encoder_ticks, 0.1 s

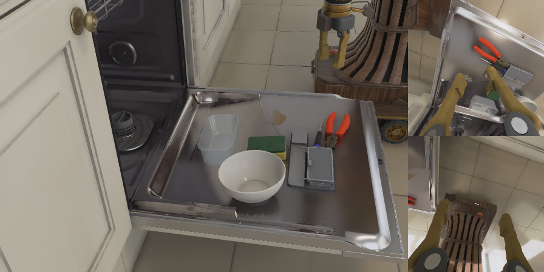R joints 107 7 63 93 106 66 -102, 430 10 328, 0 0 -100, 0 -100 0, 100. L joints 123 32 -19 127 -3 10 4, 254 405 188, -1 0 -100, -61 79 0, 42. Torso joints 20. Camera 337 1472 687, 20 -79 -58, -98 -20 -5
3266,2131,2768,3107,3257,2793,892,100,3449,2411,1832,3495,2019,2162,2089,42,20

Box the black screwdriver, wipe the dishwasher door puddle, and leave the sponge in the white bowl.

3266,2131,2768,3106,3257,2794,891,100,3408,2448,1852,3444,2068,2160,2138,42,20
